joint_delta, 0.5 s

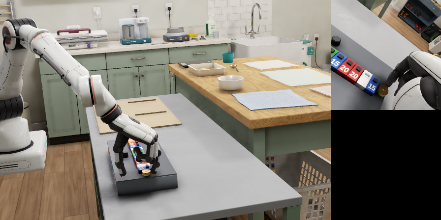R joints 58 32 84 21 59 -94, 497 -498 80, -6 0 -100, 100 -2 -6, 48, tips 22 19 176, 22 115 178, 9 62 105, -14 57 94, -30 55 85. Torso joints 405. Base. Camera 334 -1684 605, 20 94 -27, 97 -23 -5

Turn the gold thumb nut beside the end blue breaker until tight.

R529490515503514465499t500500500i500499500m500500500r500500500l500500500 B500500500
